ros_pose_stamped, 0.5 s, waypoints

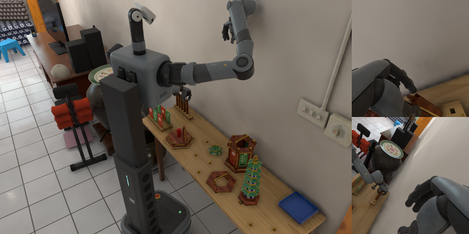R 519 -221 750, 1 -1 -100, 40 92 0, 38, tips 17 20 123, 26 74 125, 6 74 124, -13 40 67. L 609 171 153, 0 0 -100, -100 1 0, 12, tips 17 -26 123, 25 -66 125, 6 -44 74, -13 -41 66. Base. Camera -812 -994 1345, 60 54 -59, 65 -76 -4
right_pose: {position: {x: 0.5194, y: -0.2215, z: 0.7505}, orientation: {x: 0.205, y: 0.979, z: -0.003, w: 0.004}}
right_gripper: {position: 0.0380}
right_thumb: {thumb_x: 0.0171, thumb_y: 0.0196, thumb_z: 0.1232}
right_index: {index_x: 0.0260, index_y: 0.0740, index_z: 0.1245}
right_middle: {middle_x: 0.0056, middle_y: 0.0741, middle_z: 0.1241}
right_ring: {ring_x: -0.0131, ring_y: 0.0402, ring_z: 0.0667}
left_pose: {position: {x: 0.6090, y: 0.1705, z: 0.1533}, orientation: {x: -0.705, y: 0.709, z: -0.001, w: 0.000}}
left_gripper: {position: 0.0123}
left_thumb: {thumb_x: 0.0167, thumb_y: -0.0261, thumb_z: 0.1230}
left_index: {index_x: 0.0253, index_y: -0.0662, index_z: 0.1250}
left_middle: {middle_x: 0.0056, middle_y: -0.0436, middle_z: 0.0744}
left_ring: {ring_x: -0.0131, ring_y: -0.0406, ring_z: 0.0664}
base: {forward: 0.0000, left: 0.0000, turn_left: 0.000}

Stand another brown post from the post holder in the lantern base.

right_pose: {position: {x: 0.5196, y: -0.2218, z: 0.7503}, orientation: {x: 0.205, y: 0.979, z: -0.002, w: 0.004}}
right_gripper: {position: 0.0382}
right_thumb: {thumb_x: 0.0173, thumb_y: 0.0200, thumb_z: 0.1232}
right_index: {index_x: 0.0265, index_y: 0.0742, index_z: 0.1245}
right_middle: {middle_x: 0.0056, middle_y: 0.0733, middle_z: 0.1241}
right_ring: {ring_x: -0.0133, ring_y: 0.0400, ring_z: 0.0662}
left_pose: {position: {x: 0.6071, y: 0.1697, z: 0.1508}, orientation: {x: -0.705, y: 0.710, z: -0.001, w: 0.001}}
left_thumb: {thumb_x: 0.0162, thumb_y: -0.0254, thumb_z: 0.1230}
left_index: {index_x: 0.0252, index_y: -0.0664, index_z: 0.1250}
left_middle: {middle_x: 0.0056, middle_y: -0.0436, middle_z: 0.0746}
left_ring: {ring_x: -0.0133, ring_y: -0.0406, ring_z: 0.0665}
base: {forward: -0.0001, left: 0.0000, turn_left: 0.000}
